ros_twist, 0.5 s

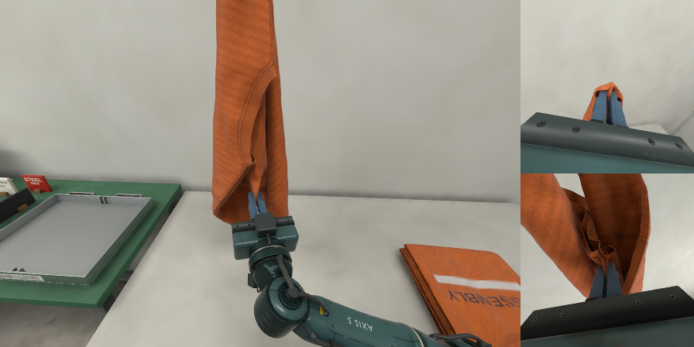R 488 36 1136, 96 24 17, -25 97 1, 4. L 529 48 1625, 94 -32 -9, -32 -95 0, 5. Base. Head 3 30. Camera 120 5 1411, 86 5 -50, 5 -100 0

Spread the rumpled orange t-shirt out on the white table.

right_twist: {linear: {x: -0.092, y: -0.096, z: 0.049}, angular: {x: -0.02, y: 0.04, z: 0.52}}
right_gripper: {position: 0.000}
left_twist: {linear: {x: 0.010, y: 0.050, z: -0.049}, angular: {x: 0.03, y: 0.10, z: -0.15}}
left_gripper: {position: 0.000}
cmd_vel: {linear: {x: 0.000, y: 0.000}, angular: {z: 0.000}}
head: {pan: 0.00, tilt: 0.00}
